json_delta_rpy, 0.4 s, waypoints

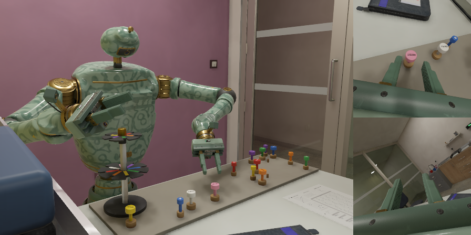R 753 -288 377, 84 46 30, 55 -69 -48, 40. L 615 99 101, 70 -41 -59, -50 -86 0, 39. Base. Camera 1327 -560 458, -80 58 -18, 59 81 -1

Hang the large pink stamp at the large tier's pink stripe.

{"right": {"position": {"x": -26.5, "y": 31.6, "z": -30.0}, "rotation": {"roll": -22.4, "pitch": -8.2, "yaw": 13.6}}, "left": {"position": {"x": -0.4, "y": 0.2, "z": -0.1}, "rotation": {"roll": 0.2, "pitch": 0.1, "yaw": -0.2}}, "base": {"forward": 0.1, "left": -0.1, "turn_left": 0.0}}
